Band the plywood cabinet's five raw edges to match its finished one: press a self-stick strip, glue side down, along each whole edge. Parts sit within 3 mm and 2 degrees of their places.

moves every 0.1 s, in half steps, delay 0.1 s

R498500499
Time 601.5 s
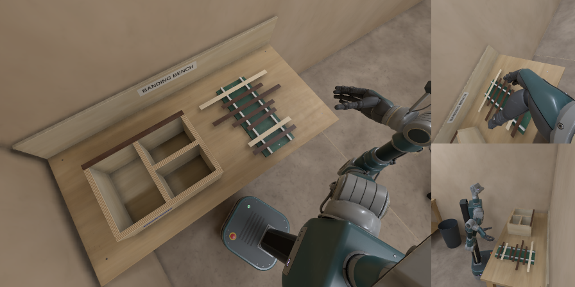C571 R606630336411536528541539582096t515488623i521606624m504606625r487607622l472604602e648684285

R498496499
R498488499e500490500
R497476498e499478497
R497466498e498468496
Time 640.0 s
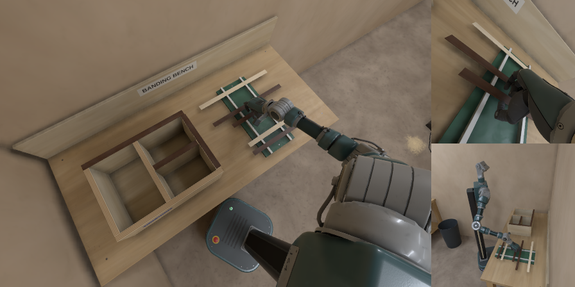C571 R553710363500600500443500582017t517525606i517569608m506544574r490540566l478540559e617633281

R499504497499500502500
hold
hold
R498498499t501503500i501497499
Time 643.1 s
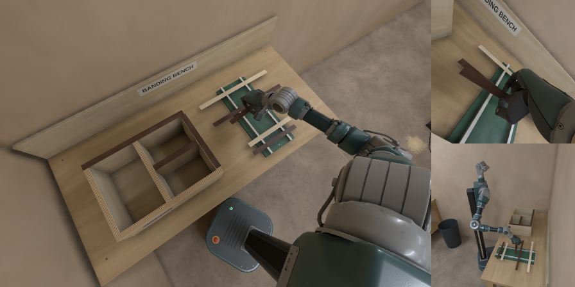C571 R544689359500600500433500574008t517531606i518562608m507544566r490541560l479541554e622625286

R425440455500466500500
R421446452499464502500
R421454450499464502500
R420460447500464500500
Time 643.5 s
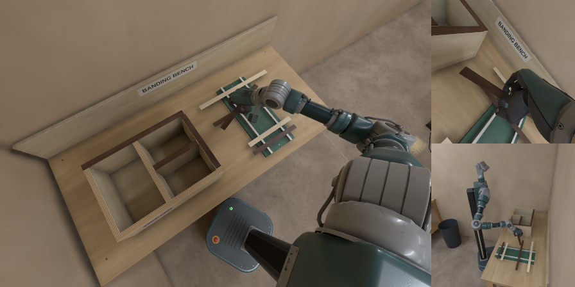C571 R529676349500600501416500555008t517531606i518562608m507544566r490541560l479541554e622620295

R421462445500464500500
R422466443499462502500
R423470442499462502500
R423472442499464502500
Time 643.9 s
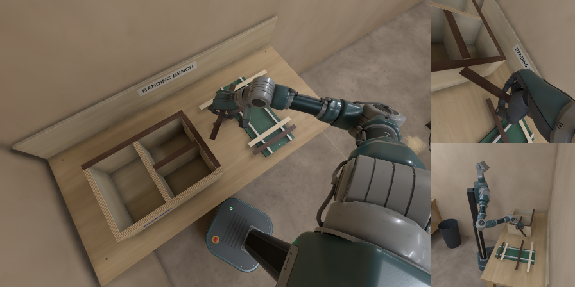C571 R512668338500600501404500530008t517531606i518562608m507544566r490541560l479541554e614616307

R425474440499464502500
R424476437499462502500e434516531
R422478436499462502500
R422482434499464502500
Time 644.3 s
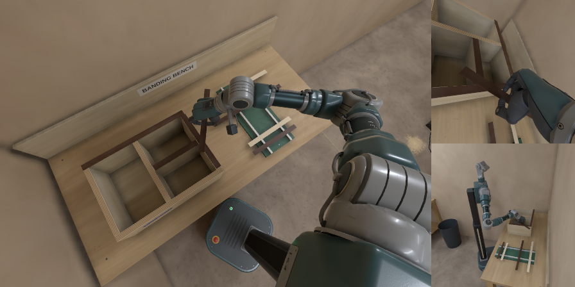C571 R498663327500600501400500506008t517531606i518562608m507544566r490541560l479541554e601617316

R422484429499464502500
R422484429502464501500
R422488426502464501500
R423492425499466502500
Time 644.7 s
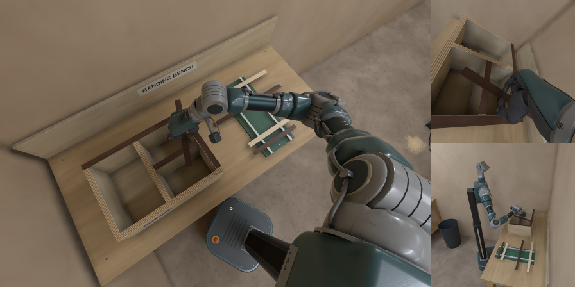C571 R481659313500600501402500478008t517531606i518562608m507544566r490541560l479541554e582624319

R424496423499468502500
R427502422502470501500
R431514423502476501500
R436524426499482502500
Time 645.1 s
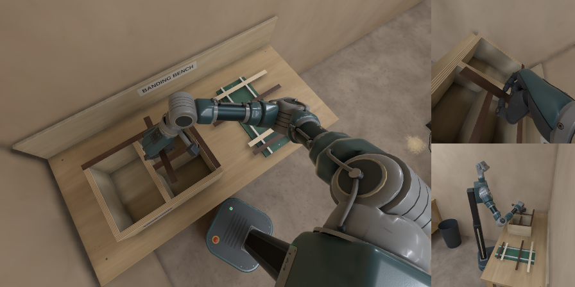C571 R462659295500600501412501452008t517531606i518562608m507544566r490541560l479541554e560630315

R450534438499490502500
R464542452
R481544471
R493538486
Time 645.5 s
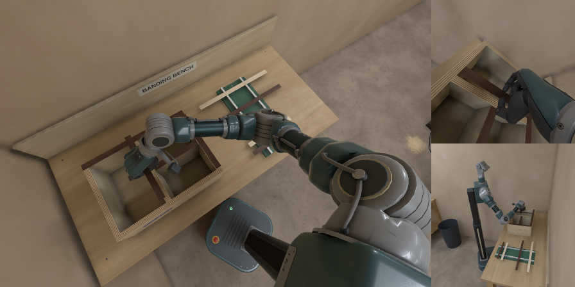C571 R451665283500600501417501444008t517531606i518562608m507544566r490541560l479541554e548635308

R499522494
hold
hold
hold
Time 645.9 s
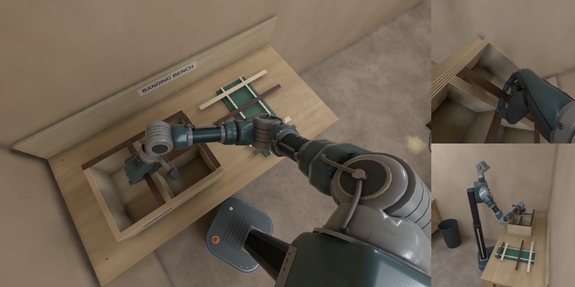C571 R449672281500600501417500445008t517531606i518562608m507544566r490541560l479541554e547636306

hold
hold
R502498497
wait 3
R507502500
R512504503
R514506504499500497500
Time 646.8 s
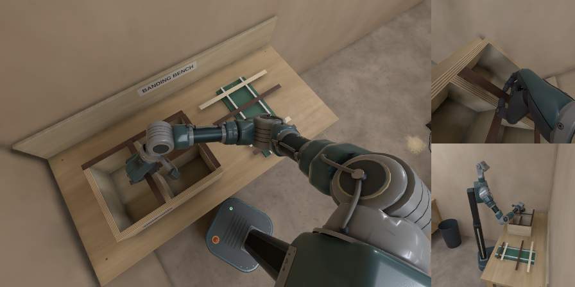C571 R450672281500600501417500445008t517531606i518562608m507544566r490541560l479541554e548636306

R512506503
R511508502499500497500
R511510502e509506497
R509512501
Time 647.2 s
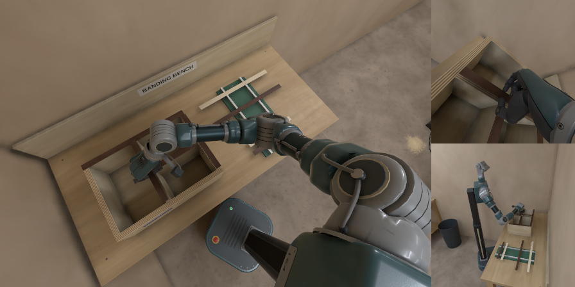C571 R452674283501600500417501445008t517531606i518562608m507544566r490541560l479541554e550636307

R504512498
R502510497
R502506497
hold
